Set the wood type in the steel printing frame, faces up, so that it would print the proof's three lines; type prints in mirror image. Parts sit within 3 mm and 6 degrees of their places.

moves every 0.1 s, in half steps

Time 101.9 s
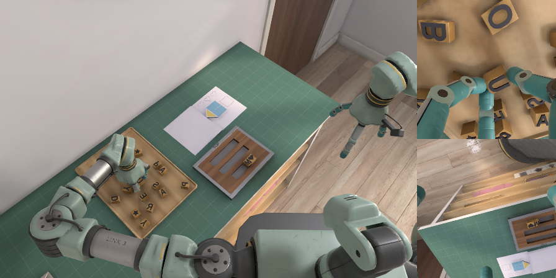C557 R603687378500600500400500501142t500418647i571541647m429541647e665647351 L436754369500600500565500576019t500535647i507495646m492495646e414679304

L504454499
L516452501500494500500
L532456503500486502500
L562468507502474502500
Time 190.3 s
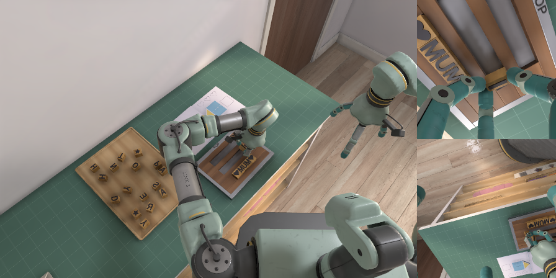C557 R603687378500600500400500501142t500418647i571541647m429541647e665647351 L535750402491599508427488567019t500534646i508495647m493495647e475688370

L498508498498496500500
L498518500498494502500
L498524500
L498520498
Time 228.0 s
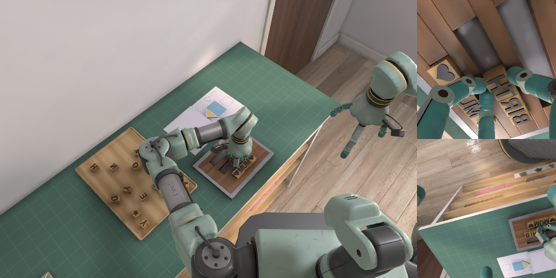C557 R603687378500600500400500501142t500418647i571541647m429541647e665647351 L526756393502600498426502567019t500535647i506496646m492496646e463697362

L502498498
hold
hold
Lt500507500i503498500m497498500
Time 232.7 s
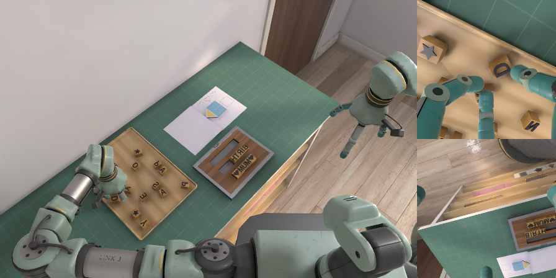C557 R603687378500600500400500501142t500418647i571541647m429541647e665647351 L424750357500600500402500478026t500540647i510494646m490494646e412675289

L495500495500498500500
hold
hold
hold
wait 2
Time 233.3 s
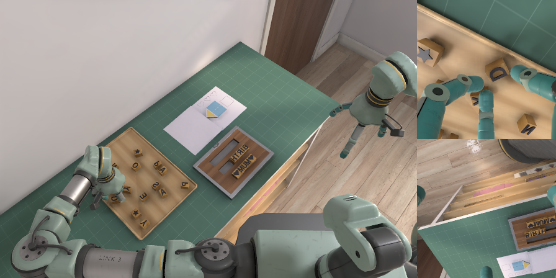C557 R603687378500600500400500501142t500418647i571541647m429541647e665647351 L423750356500600500403500477026t500540647i510494646m490494646e412675288

L504496499
hold
hold
hold
L502508498502502500500
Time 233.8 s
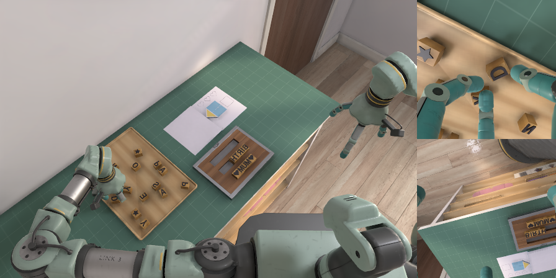C557 R603687378500600500400500501142t500418647i571541647m429541647e665647351 L423750356500600500403500477026t500540647i510494646m490494646e412675288

L504518501
L504526501
L502526500
L500522498
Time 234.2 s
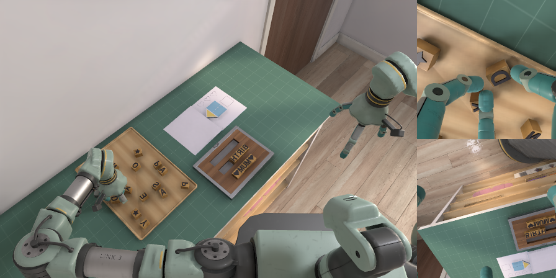C557 R603687378500600500400500501142t500418647i571541647m429541647e665647351 L423755357500600500402500478026t500540647i510494646m490494646e412676289

L501518496
hold
L502502498
hold
hold
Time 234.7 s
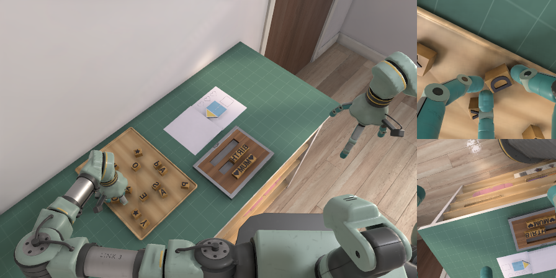C557 R603687378500600500400500501142t500418647i571541647m429541647e665647351 L423757357500600500402500478026t500540647i510494646m490494646e412677290

hold
Lt500494500i497502500m503502500
hold
Li497502500
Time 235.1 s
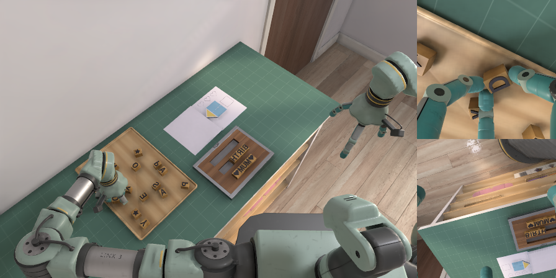C557 R603687378500600500400500501142t500418647i571541647m429541647e665647351 L423757357500600500402500478022t500536647i509494646m492495647e412677290

Lt500496500i497502500m503502500
Lt500494499i497503500m502503500
Lt500492498m502504500
Lt500491497i497504499m503505498
Li497505498m503506497
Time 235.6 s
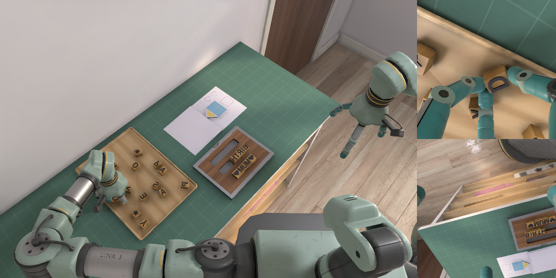C557 R603687378500600500400500501142t500418647i571541647m429541647e665647351 L423757357500600500402500478019t500535647i507495648m492495648e412677290

Lt500491497i497506497m502506497
hold
hold
hold
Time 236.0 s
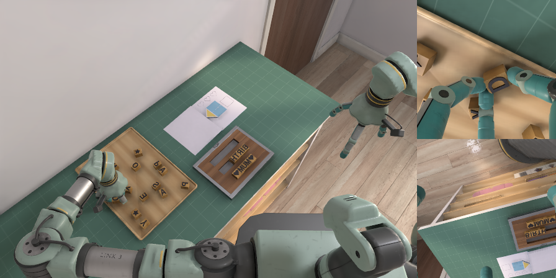C557 R603687378500600500400500501142t500418647i571541647m429541647e665647351 L423757357500600500402500478019t500535647i507495647m492495647e412677290

L503486496
L503474496
L500460498
L504454499500502500500
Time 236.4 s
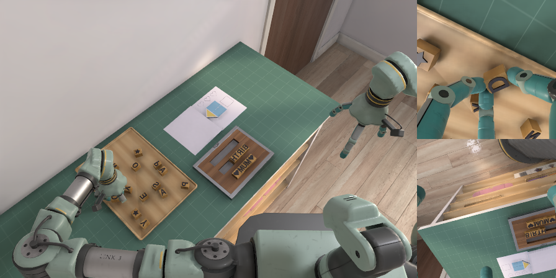C557 R603687378500600500400500501142t500418647i571541647m429541647e665647351 L423753357500600500402500478019t500535647i507495647m492495647e412676289

L514452503500504500500
L533456507500510502500
L562468517502516502500
L594480528502526502500
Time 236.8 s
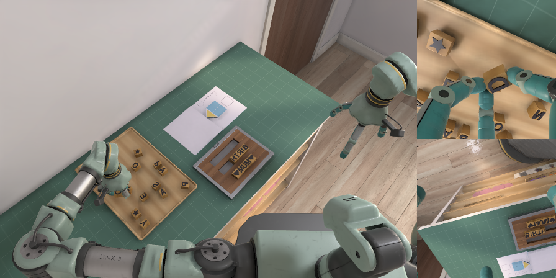C557 R603687378500600500400500501142t500418647i571541647m429541647e665647351 L430746359499600501401499484019t500535647i507495647m492495647e412676290

L627490539504534503500
L652494546503540505500e521544606
L666498549503544505500e533550625
L669496550503546507500e546548640
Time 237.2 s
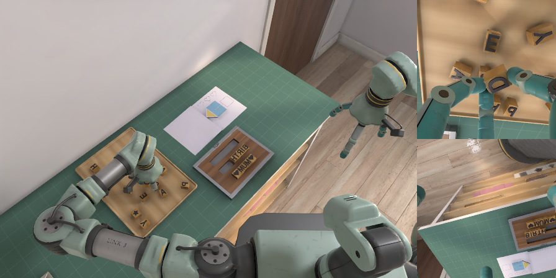C557 R603687378500600500400500501142t500418647i571541647m429541647e665647351 L455746367497600503400497508019t500535647i507495647m492495647e414682305

L669498550503546505500
L669498550503546507500
L669498550501546506500
L669500550501546506500
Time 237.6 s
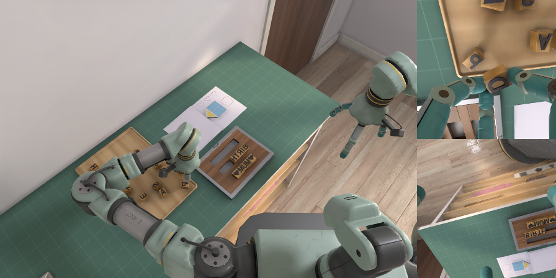C557 R603687378500600500400500501142t500418647i571541647m429541647e665647351 L484746376494600505407493535019t500535647i507495647m492495647e426690331

L667504549501546506500
L662508546503544507500
L645508540503540505500
L626510534501534504500
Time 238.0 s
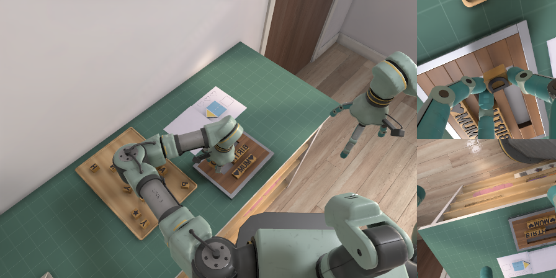C557 R603687378500600500400500501142t500418647i571541647m429541647e665647351 L511748385492599507419489558019t500535647i507495647m492495647e447692354

L597510526502528502500
L572510519502520502500
L541508511502512502500
L521504506
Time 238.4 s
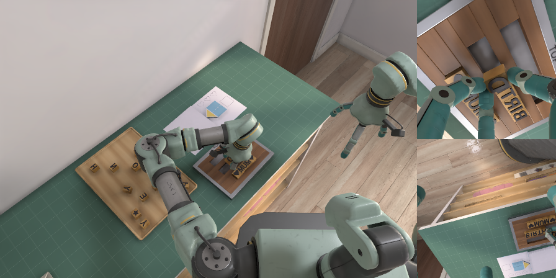C557 R603687378500600500400500501142t500418647i571541647m429541647e665647351 L523750389491599508426487567019t500535647i507495647m492495647e460693362

L506502501500502500500
hold
hold
hold
hold
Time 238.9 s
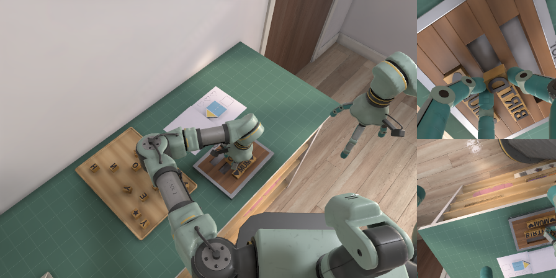C557 R603687378500600500400500501142t500418647i571541647m429541647e665647351 L523750389491599508427488567019t500535647i507495647m492495647e461693363

hold
hold
L496498497
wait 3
L500506498498500498500
